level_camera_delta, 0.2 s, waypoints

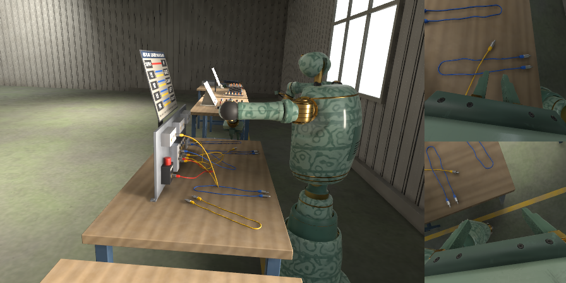R 450 361 1992, -40 91 9, 20 -1 98, 110. L 151 453 1744, 16 82 55, 96 0 -28, 28. Base. Camera 1429, 1 27 96, 100 -4 0

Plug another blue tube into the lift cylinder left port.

R500500500 L521503506500519499500 B500500500
